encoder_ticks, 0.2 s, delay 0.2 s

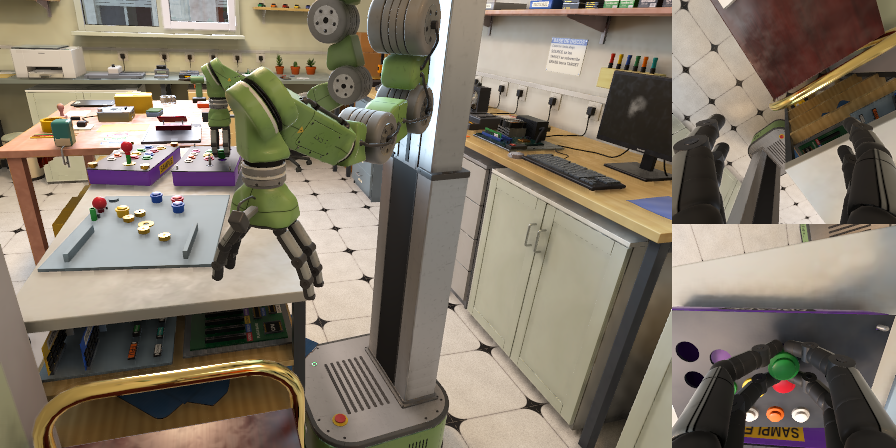R joints 43 -19 66 65 121 147 1, 369 -462 75, 0 0 -100, 22 98 0, 0, tips 19 -9 144, 18 8 144, -18 9 145, -18 -9 144. L joints 38 -12 81 46 117 152 -139, 417 462 138, 0 0 -100, 79 -62 0, 126, tips 18 74 147, 18 -74 147, -18 -74 147, -18 74 147. Torso joints 755. Base. Camera 536 1050 494, -33 -85 -41, -94 34 3
2533,1835,2802,2784,3424,3716,2061,0,19,-9,144,18,8,144,-18,9,145,-18,-9,144,2484,1909,2965,2569,3379,3772,461,126,18,74,147,18,-74,147,-18,-74,147,-18,74,147,755,0,0,2048

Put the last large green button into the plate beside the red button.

2531,1833,2797,2789,3427,3711,2066,0,19,-4,142,18,1,141,-18,2,141,-18,-2,141,2484,1908,2965,2569,3379,3772,461,126,18,74,147,18,-74,147,-18,-74,147,-18,74,147,755,0,0,2048
